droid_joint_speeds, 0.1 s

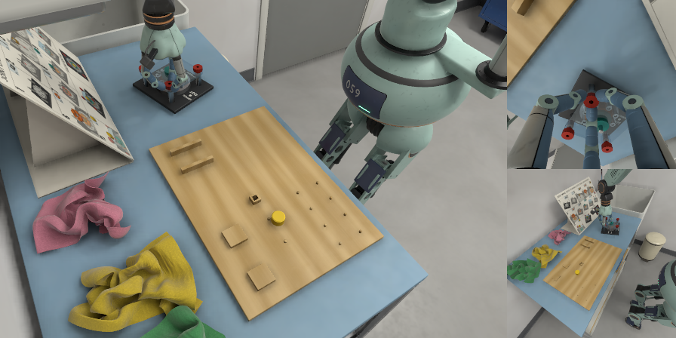R joints 21 41 89 4 44 49, 510 -199 65, -1 0 -100, 31 -95 0, 17, tips 0 -16 146, 14 8 145, -15 9 145. Torso joints 289. Base. Camera 739 479 606, -38 -52 -77, -85 53 6

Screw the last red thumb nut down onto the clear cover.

[-0.01, -0.01, 0.02, -0.04, -0.04, 1.16, 0.99, 0.000, 0.000, 0.000, 0.000, 0.000, 0.000, 0.000, 0.000, 0.000, 0.000, 0.000, 0.000, 0.00]
